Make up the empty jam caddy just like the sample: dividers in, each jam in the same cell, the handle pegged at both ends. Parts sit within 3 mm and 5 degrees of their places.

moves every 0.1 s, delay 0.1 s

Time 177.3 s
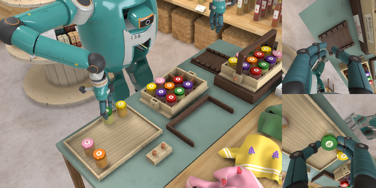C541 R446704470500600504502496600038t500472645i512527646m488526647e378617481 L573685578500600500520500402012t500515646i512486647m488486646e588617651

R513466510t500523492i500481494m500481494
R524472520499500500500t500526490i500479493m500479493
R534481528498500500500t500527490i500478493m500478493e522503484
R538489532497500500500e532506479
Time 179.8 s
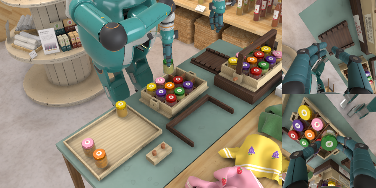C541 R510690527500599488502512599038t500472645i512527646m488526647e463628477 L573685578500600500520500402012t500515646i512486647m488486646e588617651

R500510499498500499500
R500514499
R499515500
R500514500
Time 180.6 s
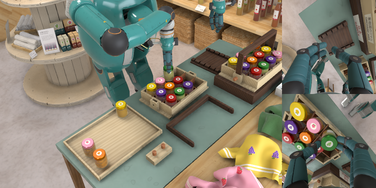C541 R510699527501599486502514599038t500472645i512527646m488526647e464633477 L573685578500600500520500402012t500515646i512486647m488486646e588617651

R500501496508499500500
R500503494510500500500
R499505494509500500500
R500508494507500500500
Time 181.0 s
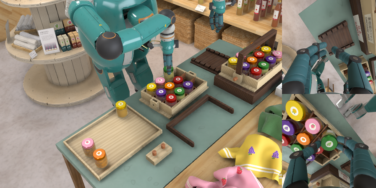C541 R510700526500600498501502600038t500472645i512527646m488526647e459635475 L573685578500600500520500402012t500515646i512486647m488486646e588617651

R500512496504500500500
R499513498502500500500
R500512500
R500509500
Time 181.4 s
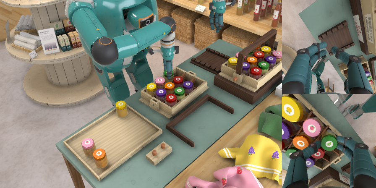C541 R510705524500600504501496600038t500472645i512527646m488526647e455639473 L573685578500600500520500402012t500515646i512486647m488486646e588617651

R500507500
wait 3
R500501500t500514496i500489497m500488497
Rt500499500i500499500m500499500
Rt500499500i500501500m500501500
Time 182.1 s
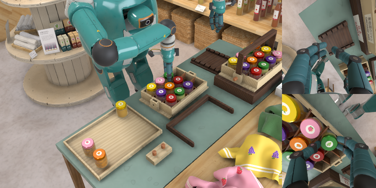C541 R510707524500600504501496600040t500470645i512528646m488527647e455641473 L573685578500600500520500402012t500515646i512486647m488486646e588617651

Rt500498500i500503500m500503500
Rt500497500i500504500m500504500
Rt500494500i500506500m500508500
hold
Rt500497500m500504500
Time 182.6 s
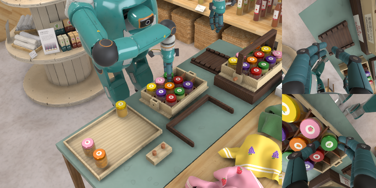C541 R510707524500600504501496600050t500466645i512533646m488532647e455641473 L573685578500600500520500402012t500515646i512486647m488486646e588617651

hold
hold
R499496499
R498489498
R493484492500501500500
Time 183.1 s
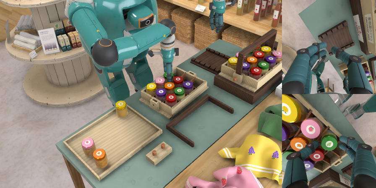C541 R510706524500600503501497600054t500464645i512535646m488535647e455641473 L573685578500600500520500402012t500515646i512486647m488486646e588617651

R484483482
R475484473500502500500
R469487466
R466491463500502500500
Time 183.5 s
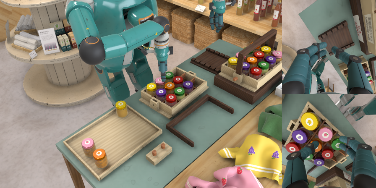C541 R502699515501600503503497600054t500464645i512535646m488535647e445636469 L573685578500600500520500402012t500515646i512486647m488486646e588617651

R466495461500502500500
R466498461500502500500e448486498
R465499461500502500500
R464500461500502501500
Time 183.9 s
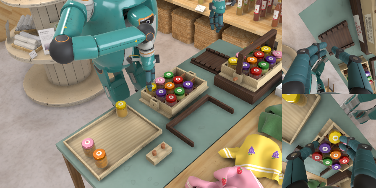C541 R488697498501600503506497600054t500464645i512535646m488535647e422630466 L573685578500600500520500402012t500515646i512486647m488486646e588617651

R465500461500502501500
R465500461500502500500
R465500461500502500500
R465500461
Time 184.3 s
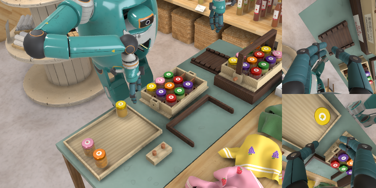C541 R473697481501600504509496600054t500464645i512535646m488535647e402625469 L573685578500600500520500402012t500515646i512486647m488486646e588617651

R465500461500502500500
R464500461
R465500461499502501500
R465500461499502501500
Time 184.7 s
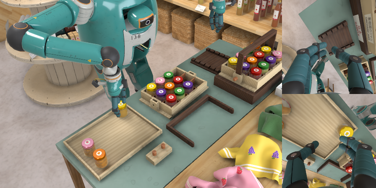C541 R458697464501600504511496599054t500464645i512535646m488535647e387621475 L573685578500600500520500402012t500515646i512486647m488486646e588617651

R465501461500502500500
R465501461500502500500
R465502462499502501500
R467504465499502501500
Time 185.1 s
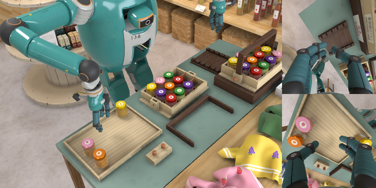C541 R443697447501600504515496599054t500464645i512535646m488535647e381618479 L573685578500600500520500402012t500515646i512486647m488486646e588617651

R472505470e497499502
R478504476500501500500e502498499
R485503483e500500500
R491501490e500501500
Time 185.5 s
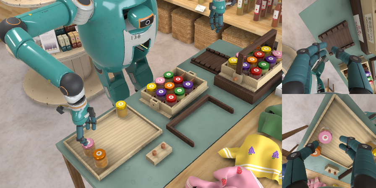C541 R432699434501600504517496599054t500464645i512535646m488535647e380618480 L573684578500600500520500402012t500515646i512486647m488486646e588617651

hold
R500498498499501500500
hold
hold
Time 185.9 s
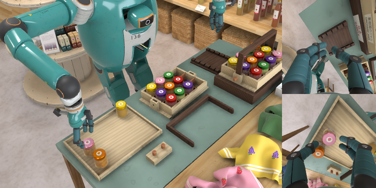C541 R431700433501600504517496598054t500464645i512535646m488535647e380618480 L573685578500600500520500402012t500515646i512486647m488486646e588617651

R501508500
R502517501
R502520501
R501516500
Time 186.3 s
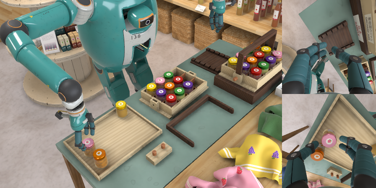C541 R431704433501600504517496598054t500464645i512535646m488535647e380619479 L573685578500600500520500402012t500515646i512486647m488486646e588617651

R501509500
hold
hold
Rt500504501i500496501m500496500
Rm500495500
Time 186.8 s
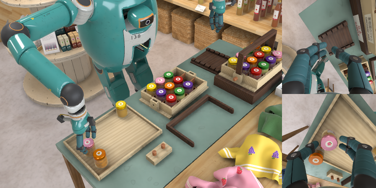C541 R431707433501600504517496598054t500464645i512535646m488535647e381621478 L573685578500600500520500402012t500515646i512486647m488486646e588617651

Rt500505500i500495500m500495500
Rt500505500i500495500m500495500
Rt500506500i500494500m500495500
Rt500501500i500495500m500495500
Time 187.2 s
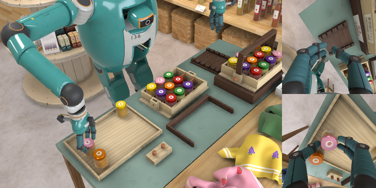C541 R431707433501600504517496598043t500469646i512529647m488529647e381621479 L573685578500600500520500402012t500515646i512486647m488486646e588617651

Rt500501500i500499500m500499500
Rt500512497i500492498m500492498
Rt500523492i500484495m500485495
Rt500530488i500478493m500478493
R500499500i500478493
R500492500i500477493m500478493
R500482500
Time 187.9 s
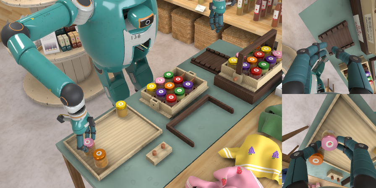C541 R431708433501600504517496598038t500472645i512528647m488527646e381621479 L573685578500600500520500402012t500515646i512486647m488486646e588617651

R500470500
R503463502
R516464511500499501500
R529471521501499502500
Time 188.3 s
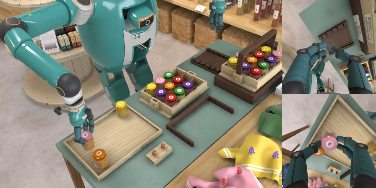C541 R432696433501600504517496598038t500472645i512528647m488527646e379617480 L573685578500600500520500402012t500515646i512486647m488486646e588617651

R539479526501499502500
R543486529501498502500
R544491530501498502500e521503487
R544495531501498502500e524505486
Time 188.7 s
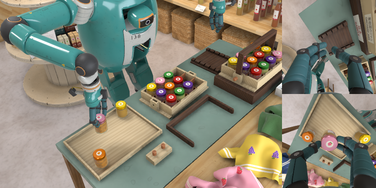C541 R446686444498600504515496599038t500472645i512528647m488527646e384617478 L573685578500600500520500402012t500515646i512486647m488486646e588617651

R545498531e528507485
R545499531501499501500e532508485
R544500532501498502500e537509485
R544499532501498502500e540508487
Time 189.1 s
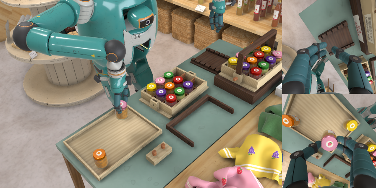C541 R465685458495600505513496599038t500472645i512528647m488527646e396620472 L573685578500600500520500402012t500515646i512486647m488486646e588617651

R544500531501498502500e542507489
R544500531500498501500
R544501531500498502500
R545500531
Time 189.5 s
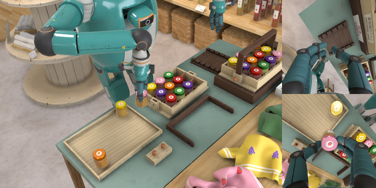C541 R484685472492600505510496599038t500472645i512528647m488527646e415623467 L573685578500600500520500402012t500515646i512486647m488486646e588617651

R544499531501499502500
R544499532501498502500e551503504
R544500532e552501508
R544500531500498501500e551502511
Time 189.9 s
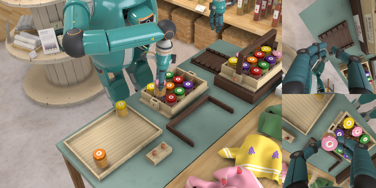C541 R503685486488599505508495600038t500472645i512528647m488527646e437626467 L573685578500600500520500402012t500515646i512486647m488486646e588617651

R543500531500498501500e551502515
R543501531500498502500e550503520
R543502531e549503524
R542506530500498501500e546504526
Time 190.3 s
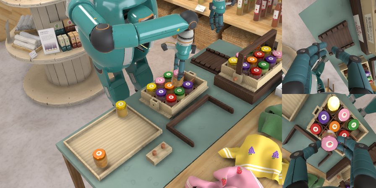C541 R522685499485599505505495600038t500472645i512528647m488527646e459627474 L573685578500600500520500402012t500515646i512486647m488486646e588617651

R537509526500498501500e541506526
R531509522500499501500e533506524
R523506516e523503519
R515505511500499500500
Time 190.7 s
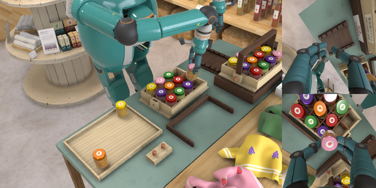C541 R538689511483598505503495600038t500472645i512528647m488527646e477629486 L574685578500600500520500402012t500515646i512486647m488486646e588617651

R507502505
hold
hold
hold
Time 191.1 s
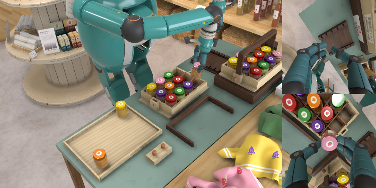C541 R542690514482598505502495600038t500472645i512528647m488527646e481630490 L573685578500600500520500402012t500515646i512486647m488486646e588617651

R500504500501500500500
R500508500
R500513500
R500515500500500499500
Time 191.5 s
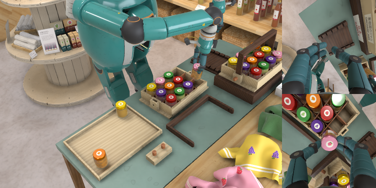C541 R542692514482598506502494600038t500472645i512528647m488527646e481631490 L573685578500600500520500402012t500515646i512486647m488486646e588617651

R500514500
R501510500
R502506500
R502502500
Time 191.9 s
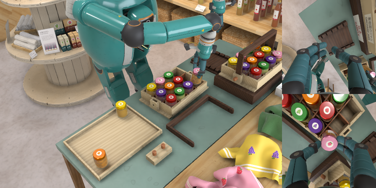C541 R542698514483598506503494600038t500472645i512528647m488527646e481634490 L573685578500600500520500402012t500515646i512486647m488486646e588617651

R499500500500500496500
R496501500500500492500
R494503500500500490500
R494505501500500491500
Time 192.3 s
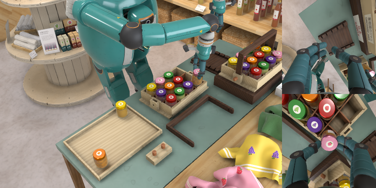C541 R542699514489599506502494600038t500472645i512528647m488527646e478635487 L573685578500600500520500402012t500515646i512486647m488486646e588617651

R495508501500500493500
R496512500500500496500t500527490i500476492m500477492
R498513500500500498500
R499512500
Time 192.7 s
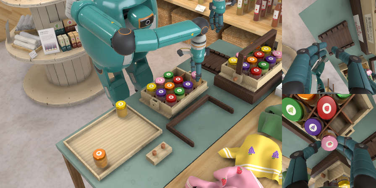C541 R540703514500600506502494600038t500472645i512528647m488527646e472638482 L573685578500600500520500402012t500515646i512486647m488486646e588617651

R500509500
R500506500
R500503500
R500501500
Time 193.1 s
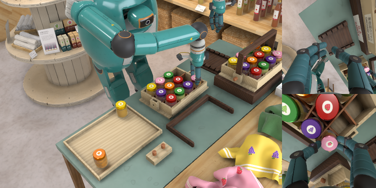C541 R539707514500600506502494600038t500472645i512527647m488527646e471640482 L573685578500600500520500402012t500515646i512486647m488486646e588617651

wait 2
R500500500t500514496i500488497m500488497
Rt500499500i500499500m500499500
Rt500499500i500501500m500501500
Rt500498500i500503500m500503500
Rt500497500i500504500m500504500
Rt500494500i500506500m500506500
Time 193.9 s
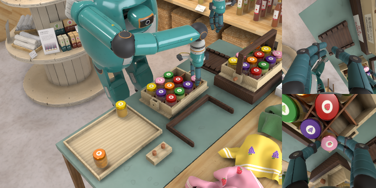C541 R539707514500600506502494600042t500470645i512530647m488529647e471640483 L573685578500600500520500402012t500515646i512486647m488486646e588617651

Rm500506500
Rm500504500
Ri500501500
hold
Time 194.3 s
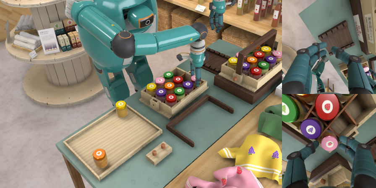C541 R539707514500600506502494600054t500464645i512535647m488535647e471640483 L573685578500600500520500402012t500515646i512486647m488486646e588617651

R499496500
R497489499e498490497
R489485496
R477486491
R465489487
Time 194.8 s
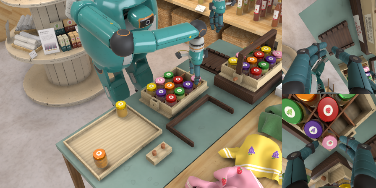C541 R537703514500600506502494600054t500464645i512535647m488535647e469637481 L573685578500600500520500402012t500515646i512486647m488486646e588617651

R458489484
R454490482
R453491482
R452495482e452490486
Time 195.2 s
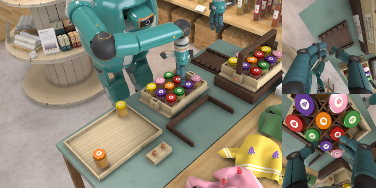C541 R520698507501600505501495600054t500463645i512535647m488535647e453634472 L573685578500600500520500402012t500515646i512486647m488486646e588617651

R452497481
R452499481
R452499481499500501500
R452501481
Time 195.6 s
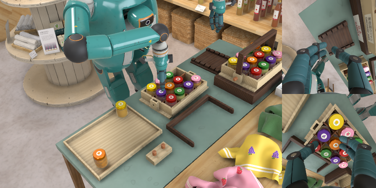C541 R500697498501600505502495600054t500463645i512535647m488535647e431630466 L573685578500600500520500402012t500515646i512486647m488486646e588617651

R453502481
R453503482
R453503482
R456504483500500500500
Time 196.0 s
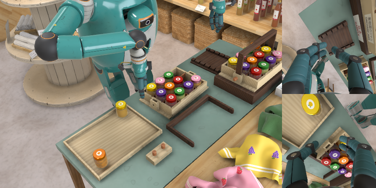C541 R479698490500600504501496600054t500463645i512535647m488535647e408627468 L573685578500600500520500402012t500515646i512486647m488486646e588617651

R462504485
R470503488
R479502492
R488501495
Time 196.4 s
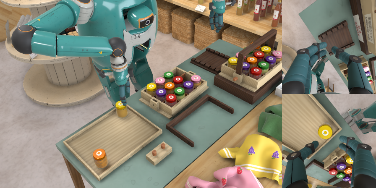C541 R462699483501600504501496600054t500463645i512535647m488535647e391622474 L573685578500600500520500402012t500515646i512486647m488486646e588617651

R495501497
R499500499
hold
hold
R499509500
